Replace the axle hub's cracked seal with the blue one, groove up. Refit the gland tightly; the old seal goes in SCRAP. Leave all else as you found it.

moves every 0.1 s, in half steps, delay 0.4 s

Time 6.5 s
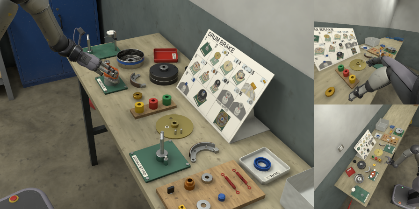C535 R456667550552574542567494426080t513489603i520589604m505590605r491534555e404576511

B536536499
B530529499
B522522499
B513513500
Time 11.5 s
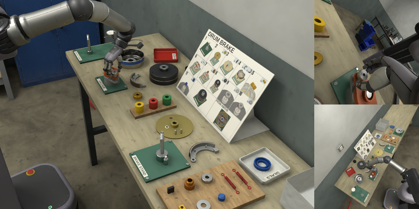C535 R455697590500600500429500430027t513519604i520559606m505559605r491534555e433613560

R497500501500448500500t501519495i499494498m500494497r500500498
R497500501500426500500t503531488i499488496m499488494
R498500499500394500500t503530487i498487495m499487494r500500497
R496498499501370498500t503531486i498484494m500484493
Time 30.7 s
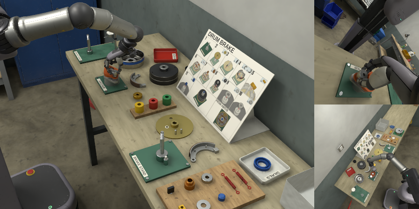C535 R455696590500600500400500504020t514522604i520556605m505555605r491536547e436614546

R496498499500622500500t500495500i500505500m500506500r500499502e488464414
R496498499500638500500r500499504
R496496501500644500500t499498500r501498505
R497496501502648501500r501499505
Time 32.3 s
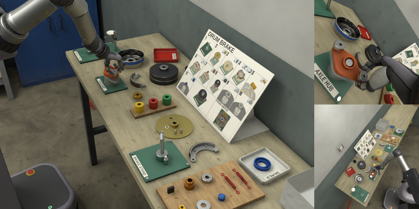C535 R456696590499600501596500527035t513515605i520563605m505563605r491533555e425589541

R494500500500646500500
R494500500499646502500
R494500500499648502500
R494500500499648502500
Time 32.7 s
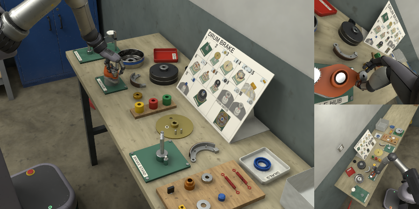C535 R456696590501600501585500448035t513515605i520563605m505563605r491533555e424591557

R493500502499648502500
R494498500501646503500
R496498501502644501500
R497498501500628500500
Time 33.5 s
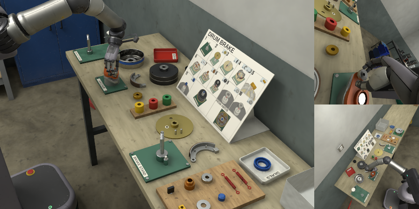C535 R455696590500600500452500412035t513515605i520563605m505563605r491533555e431609563

hold
hold
hold
R496498499500498500500t500506500i500495500m500495500
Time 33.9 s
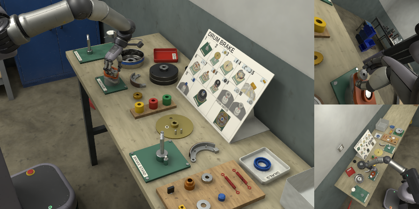C535 R455696590500600500428500430035t513515605i520563605m505563605r491533555e432612561

R496498499500494500500
R496498499500492500500t500506500i500495500m500495500
R498498499500488500500t499505500i500495500m500495500
R498498499500480500500t500502499i500499500m500499500
R498498499500470500500t500509498i499497499m500497499r500500499
R497498501500448500500t501516495i499493498m500495497r500500497
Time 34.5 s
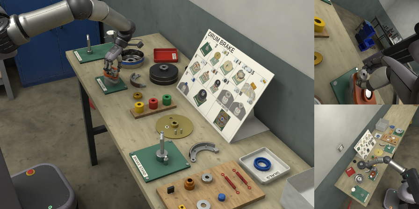C535 R455696590500600500429500429026t513520605i520559605m505559605r491533555e432612561

R497498501500426500500t501518494i499491497m500493497
R496498501501396498500
R496496499501370498500t501517495i498490498m500492498r500500498
R496496499501352498500t500512497i499493498m500494498r500500498
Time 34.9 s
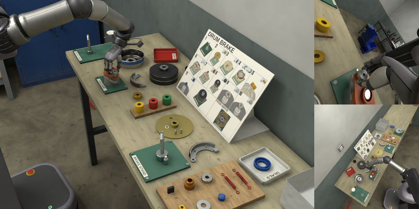C535 R455696590500600500441500419021t513522604i520557605m505556605r491533554e432611562

R498496499498344499500r500500498
R498496499498344499500t501515496i499492498m499494498r500500498
R499496502498342499500t501518495m499493498r500501498
R499496502500344500500t501519494r500501498
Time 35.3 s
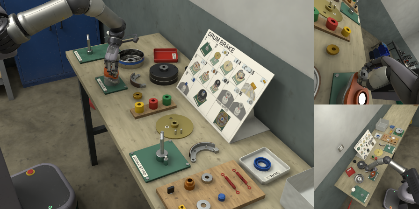C535 R455696590500600501491501400020t513523604i520556605m505556605r491533552e429604563

R497496501500342500500r500501498
R497496501500342500500i499492498
R497498501500342500500
R497498501500344500500m501493497r500501499
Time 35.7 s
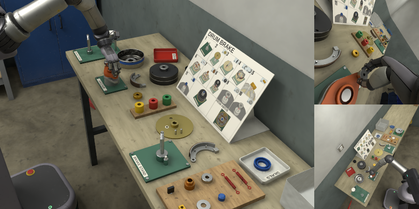C535 R455696590500600500570500429020t513522604i520555605m504555605r491534549e426595557

R497498501500344500500
R497496501500342500500
R497496501501342498500
R497498503501342498500
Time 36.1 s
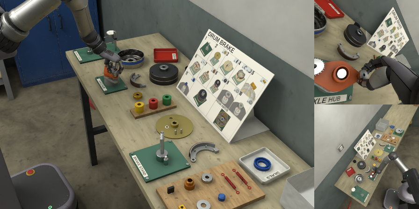C535 R455696590500600500600500509020t513523604i520555605m504555605r491535548e425589544

R497498501501342498500e522560438
R497498501500342500500
R497498501500342500500
R497496501500342500500
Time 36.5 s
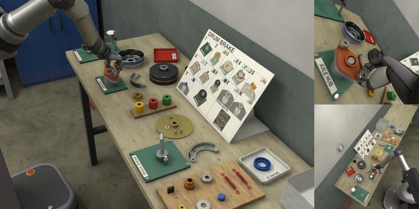C535 R455696590499600500558500582020t513522604i520555605m505555605r491536547e427593527

R497496501500342500500
R497496501500342500500
R497498501500346500500
R497498503499364502500
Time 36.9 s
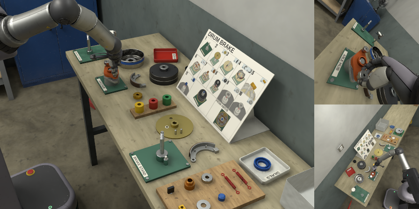C535 R455696590500600500474500597020t512522604i520555605m505555605r491536547e432604525

R497496503499390502500
R496496501499430502500t501516496i498493498m500494498r500501500
Rt501518494i498492497m500493497
R496498501500486500500t500518494
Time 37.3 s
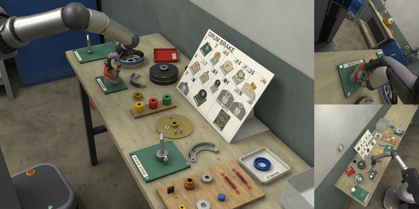C535 R455696590501600500409501542020t513523604i521555605m505555605r491536547e436612540

Rt499512496i499494498m500495498
Rt500514496i499493498
Rt499513497i499494499
R496496501500506500500t500507498i499497499m500498499
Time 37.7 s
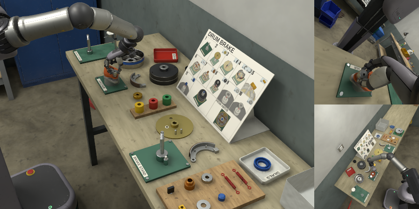C535 R455696590500600500400500504020t514523604i520556605m505555605r491537547e436614546

R496496501500512500500t500501500i499500500m500499500
R497498501500530500500t500499500i500502500m500502500
R497498501500552500500t500498500i500503500m500503500
R497498501500582500500t500497500i500504500m500504500
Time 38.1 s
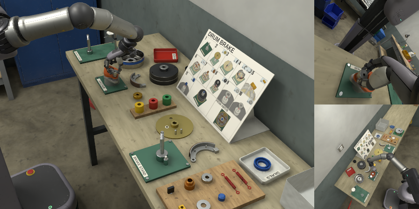C535 R455696590500600500400500504021t514521604i520556605m505556605r491537547e436614546

R498498499500610500500t500495500i500505500m500505500r500499502
R499498497500632500500m500504500r500499504e484460408
R498496499500642500500r500499504
R496496501500646500500t499500500r500499505
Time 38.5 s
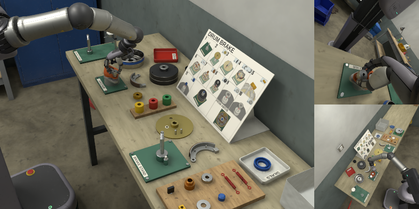C535 R455696590500600500406500534029t513518605i520560605m505559605r491537547e436613542

R496498501500648500500m500501500r500499504
R497498501502648501500r500499504
R499498502503648499500
R500498500501648498500
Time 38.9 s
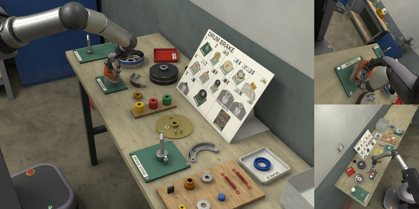C535 R455696590500600499457501590035t513515605i520563605m505562605r491535553e433606528

R500498500501648498500e477440558
R501498498498648499500e482450580
R501498498498648499500
R501498496498648499500
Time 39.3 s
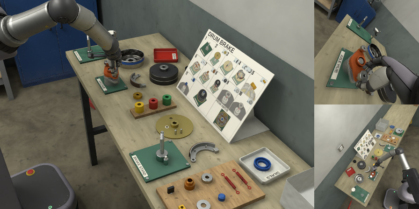C535 R455696590499600500527500596034t512516605i520563605m505563605r491534555e428596524

R499500496498648499500
R499500497499648497500e483500615
R498500499498646499500
R496500501498646499500
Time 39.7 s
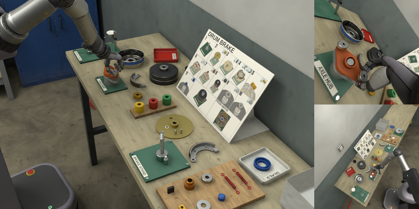C535 R455695590499600501589501546034t512516605i520563605m505563605r491534556e425589539

R494500500499646502500
R493500502499648502500
R493500502499648502500
R493498502499648502500
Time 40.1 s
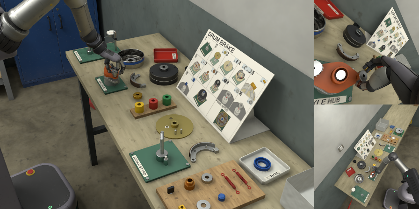C535 R456696590500600501594500467034t512516605i520563605m505563605r491534556e423590555

R494498500499648502500
R494498500499646502500
R496500501500646500500
R496500501500636500500
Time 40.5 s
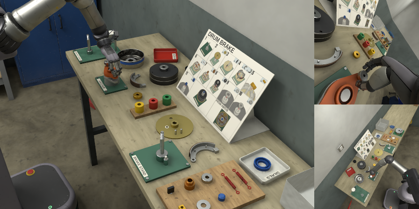C535 R456696590501600500540500408034t512516605i520563605m505563605r491534556e425598563

R497500501500620500500
R498498499500588500500e523534470
R498498499500552500500
hold
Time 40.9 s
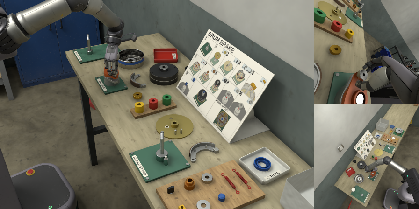C535 R455696590500600500461500408034t512516605i520563605m505563605r491534556e430608564

hold
hold
hold
R497498501500498500500t500505500i500496500m500496500
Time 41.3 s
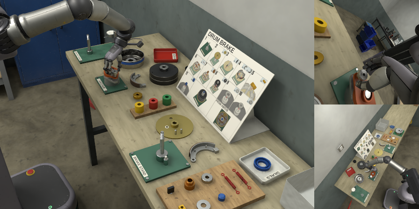C535 R455696590500600500429500430034t512516605i520563605m505563605r491534556e432612560

R497498501500496500500t500506500
R497498501500492500500i500496500m500496500
R497498501500488500500t500505500i500496500m500496500
R496498501500480500500t500500499i500496500m500496500
R496498501500470500500i500498500m500496500
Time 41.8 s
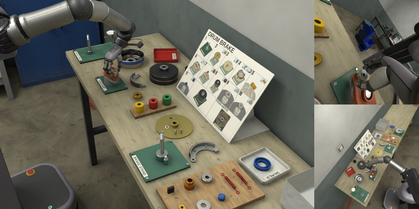C535 R455696590500600500429500430028t513519605i520560605m505560605r491534556e433612560

R496498501500448500500t500505499m500499500
R497498501500426500500t501513498i499496499m500497499r500500498
R497498501500394500500t502519495i499492498m500495498
R498498499500368500500t501519494i499491497m500493497r500500497
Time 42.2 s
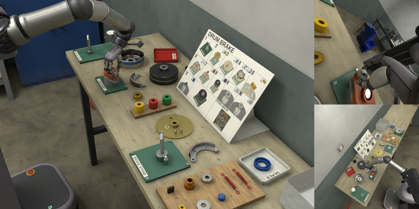C535 R455696590500600500434500425024t513520605i520557605m505557605r491534556e432612560

R498496499500350500500t501518494i499490497m500492497
R498496499500342500500r500500498e475434486
R500496500500340500500r500500498
R500496500501340498500r500500498
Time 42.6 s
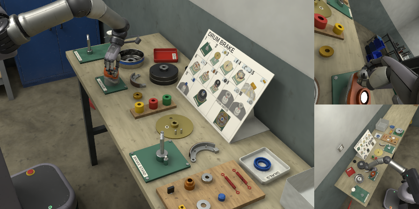C535 R455696590500600500471500404020t513523604i520557605m505556605r491534554e430607562

R500496500501340498500
R499496502500340500500r500501498
R499496502500338500500
R499498502500338500500
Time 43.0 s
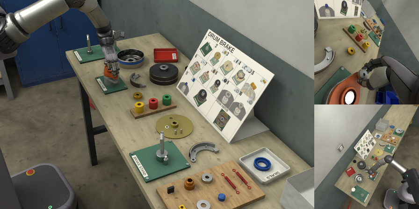C535 R455696590500600500555500416020t513523604i520556605m505556605r491534551e426597559

R499496504500338500500t502519494r500501498
R499496504501340498500
R497496503501340498500
R497496503501340498500
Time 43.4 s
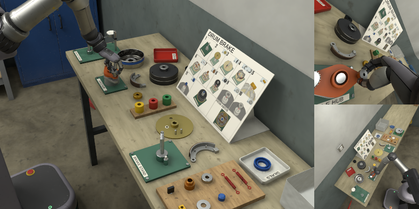C535 R455696589500600500600500490020t513523604i520556605m505555605r491535549e425590546

R497496503501338498500
R497496503500338500500e524558453
R499494502500338500500
R499492502500340500500
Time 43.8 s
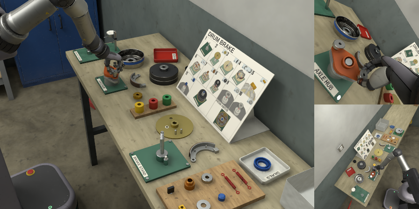C535 R455696590500600500570500571020t512523604i520555605m505556605r491536547e426592529

R499492502500340500500
R499492502500344500500e534556576
R499494502502362501500e526544587
R499494502501390503500
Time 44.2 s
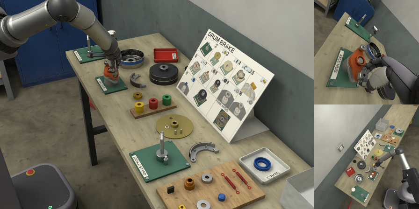C535 R455696590500600500488500599020t511522604i520555605m505555605r491536547e430601525

R499496504501430503500
hold
hold
hold
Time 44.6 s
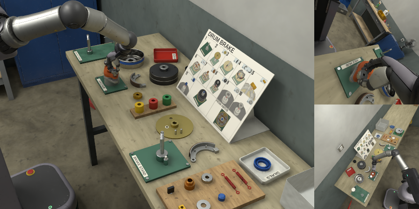C535 R455695590500600500414500551020t512523604i520555605m505555605r491536547e435609536

hold
hold
hold
R496484501501506498500t504519494
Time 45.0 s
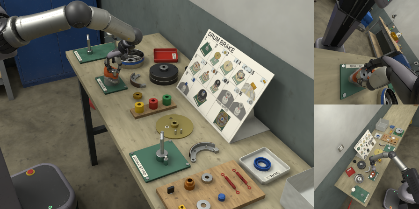C535 R455695590499600500407499537020t512523604i520555605m505555605r491536547e435610540

R495470503501514498500
R487450519500530500500
R475442538500550500500
R458454570500574500500
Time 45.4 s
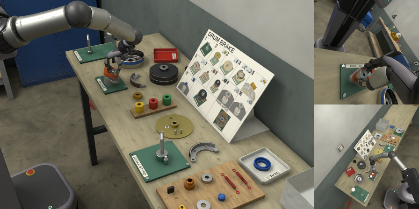C535 R455694590500600500407500538020t513522604i520555605m505555605r491536547e435610540

R443472597500594500500t500519494
R433488615500612500500
R430494622500624500500
R428498624502630501500
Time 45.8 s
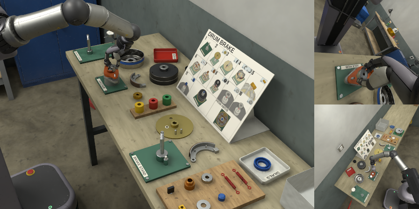C535 R453687595500600500419500558020t515523604i521556605m505555605r491536547e433604536

R431506620502632501500
R437534608502630501500
R447566590500626500500
R464600560501616498500e468534643
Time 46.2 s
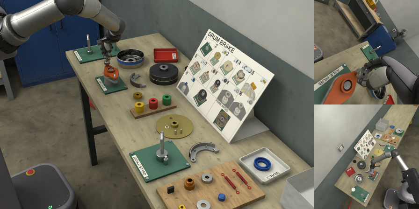C535 R444685611500600499461501592020t513523604i521556605m505556605r491536547e428594541

R479618533501604498500
R490616511501578498500
R496598501501554498500
R496572499501530498500
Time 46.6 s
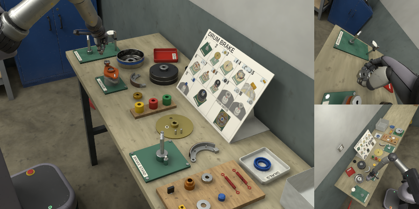C535 R434691628499600500531501595020t513523604i521556605m505556605r491536547e419589564

R496548499
R496528501500504500500
hold
hold
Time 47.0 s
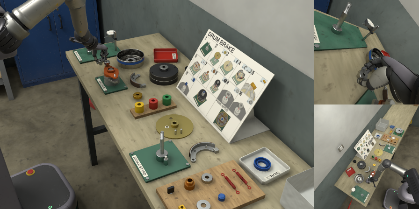C535 R433709631500600500568500573020t513523604i521556605m505556605r491536547e421602576

hold
hold
hold
hold
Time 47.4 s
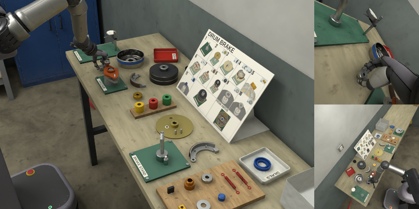C535 R432714631500600500571500571020t513523604i521556605m505556605r491536547e421605577

R500498500
R502498501
hold
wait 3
Rt501509498i499495499m500496498
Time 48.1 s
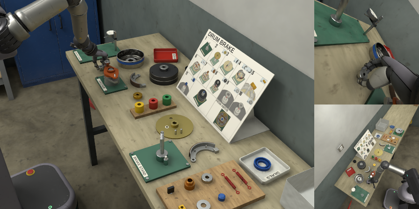C535 R433714631500600500571500571020t513523604i521556605m505556605r491536547e421605577

Rt499500500i500499500m500499500
Rt500499500i500502500m500501500
Rt500498500i500503500m500503500
Rt500497500i500504500m500504500
Rt500493500i500507500m500507500r500499502
Ri500505500r500499504
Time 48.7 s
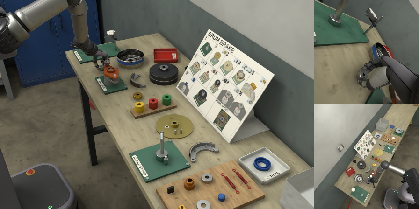C535 R433714631500600500571500571022t513521605i521557605m505556605r491536547e421605577

Ri499503500r500498505
Rr500499505
Rr500499504
R498492499
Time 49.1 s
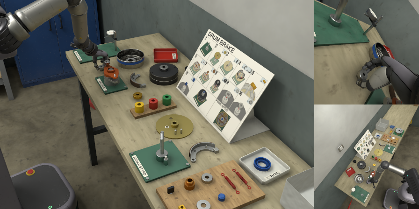C535 R433714631500600500571500571033t513517605i521563605m505562605r491535548e421605577

R498478499
R497454501500516500500r500500501
R497426501500542500500
R497408501500578500500e424422528
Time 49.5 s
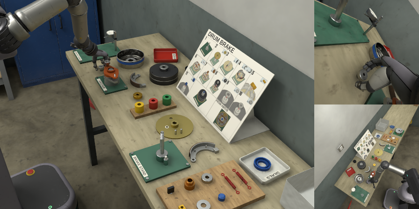C535 R433714631500600500571500571037t513514605i520564605m505565605r491534554e421605577

R497404501501608498500e418432532
R499412496500626500500
R501424490500636500500
R507434479499640502500
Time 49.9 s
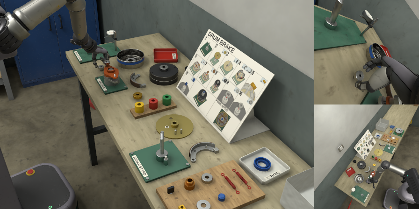C535 R433706631500600500579500562038t513514605i520564605m505565605r491534555e415596579

R511446468499642504500
R519460456499642504500
R526474445499640504500
R533486439499638502500
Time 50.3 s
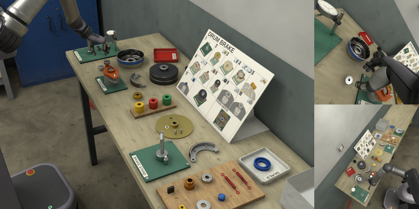C535 R434692631501600501600499499038t513514605i520564605m505565605r491534555e406591582

R539494433497634501500e538540493
R535502438497616501500
R528510452498588499500
R516514470500556500500
